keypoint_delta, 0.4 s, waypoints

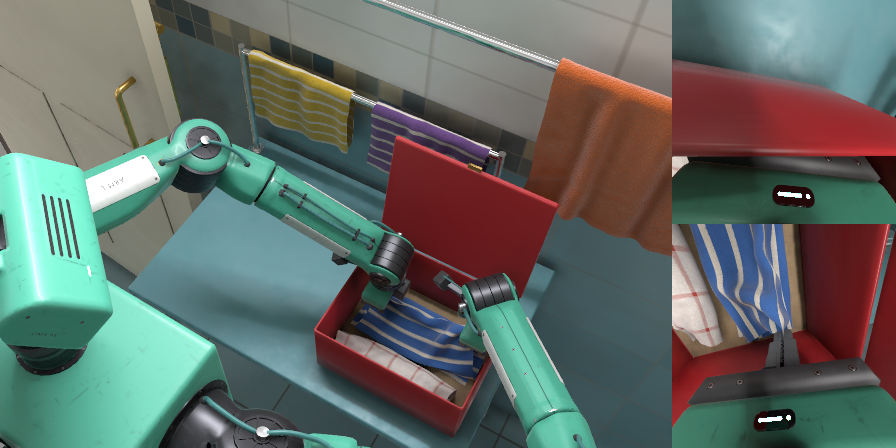R 250 1253 623, 10 98 18, 49 -21 85, 2. L 75 1304 737, 0 98 20, 49 -17 85, 3. Base. Camera 1328, -1 82 57, 100 1 0

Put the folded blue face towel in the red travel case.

R500500500502499504498501496 L500499500499501496503500504 B500500500
